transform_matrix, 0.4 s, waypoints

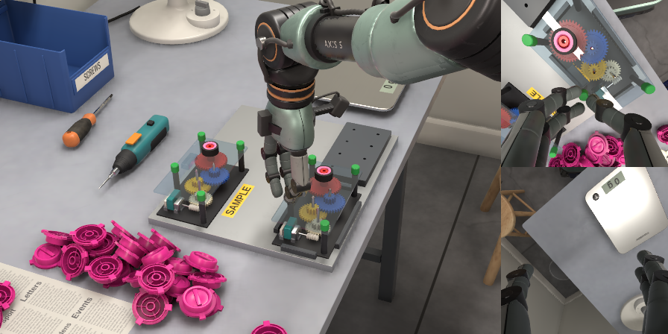R 622 -18 216, 0 0 -100, 0 100 0, 126, tips 0 -75 146, 12 74 147, -12 74 147. L 283 432 75, 4 2 -100, -98 21 -4, 3, tips 0 11 145, 12 -12 147, -12 -6 146. Base. Camera -415 923 735, 69 -43 -59, -55 -83 -4
right matrix: -1.000 0.001 -0.002 0.622 0.001 1.000 -0.002 -0.018 0.002 -0.002 -1.000 0.216; gripper: 0.126; thumb: 0.000 -0.075 0.146; index: 0.012 0.074 0.147; middle: -0.012 0.074 0.147
left matrix: -0.211 -0.977 0.042 0.283 -0.977 0.212 0.018 0.432 -0.026 -0.037 -0.999 0.075; gripper: 0.003; thumb: 0.000 0.011 0.145; index: 0.012 -0.012 0.147; middle: -0.012 -0.006 0.146
base: 0.000 0.000 0.000

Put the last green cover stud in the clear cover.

right matrix: -1.000 0.000 -0.001 0.621 0.000 1.000 -0.001 -0.018 0.001 -0.001 -1.000 0.216
left matrix: -0.211 -0.977 0.041 0.283 -0.977 0.212 0.019 0.432 -0.027 -0.036 -0.999 0.075; gripper: 0.011; thumb: 0.000 0.015 0.146; index: 0.012 -0.017 0.148; middle: -0.012 -0.012 0.146
